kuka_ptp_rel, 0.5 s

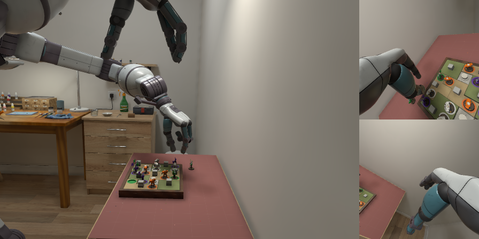R joints 83 43 -27 123 54 -114 45, 652 -233 1214, 0 0 -100, 100 0 0, 119, tips 21 -14 152, 30 130 154, 6 130 155. L joints 94 52 -86 108 52 -47 36, 737 134 896, 7 -3 -100, -85 52 -8, 11, tips 21 -36 153, 23 -80 155, 9 -54 93. Torso joints 474. Base. Camera 726 -764 1181, 1 98 -19, 100 -1 3

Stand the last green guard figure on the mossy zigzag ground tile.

R: PTP_REL {A1 0.07, A2 -0.02, A3 0.01, A4 0.06, A5 0.02, A6 -0.08, A7 0.05}
L: PTP_REL {A1 -1.22, A2 -1.66, A3 3.07, A4 -4.46, A5 -8.95, A6 -18.01, A7 28.16}
